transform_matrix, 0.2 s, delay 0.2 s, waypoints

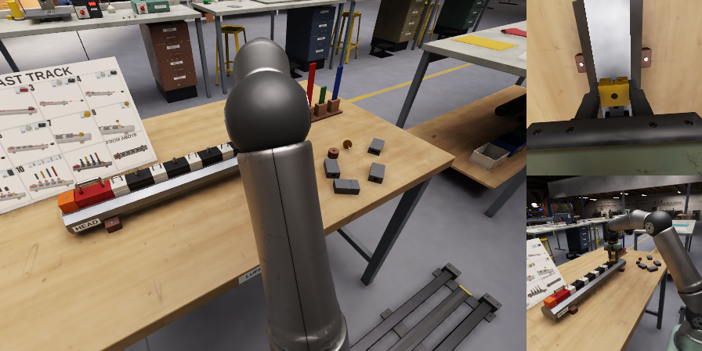R 555 -202 926, 0 -1 -100, -100 -3 0, 38. Base. Head -30 41. Camera 6 108 1330, 66 -37 -66, -49 -87 0
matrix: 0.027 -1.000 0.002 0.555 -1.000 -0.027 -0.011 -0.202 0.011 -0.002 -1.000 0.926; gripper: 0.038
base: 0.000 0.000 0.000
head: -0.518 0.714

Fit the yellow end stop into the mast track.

matrix: 0.016 -1.000 -0.002 0.555 -1.000 -0.016 0.003 -0.177 -0.003 0.002 -1.000 0.925; gripper: 0.028
